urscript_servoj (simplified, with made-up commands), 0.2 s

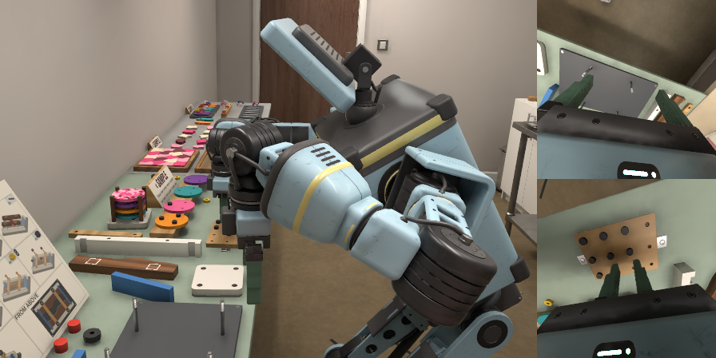R joints 109 46 -75 121 86 -100 82, 435 -192 64, 0 -1 -100, 15 99 -1, 25. L joints 136 76 -80 118 106 -110 45, 401 384 202, 0 0 -100, 0 100 0, 110. Torso joints 353. Base. Camera 448 1102 604, -10 -94 -32, -100 10 2
right: servoj([1.9034, 0.8106, -1.3019, 2.1187, 1.5060, -1.7498, 1.4293])
right: rq_move(198)
left: servoj([2.3805, 1.3190, -1.4001, 2.0591, 1.8433, -1.9196, 0.7935])
left: rq_move(0)
set_torso([0.353])
set_base([0.000, 0.000, 0.0000])

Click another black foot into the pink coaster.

right: servoj([1.8737, 0.8010, -1.3597, 2.1449, 1.4554, -1.6957, 1.4644])
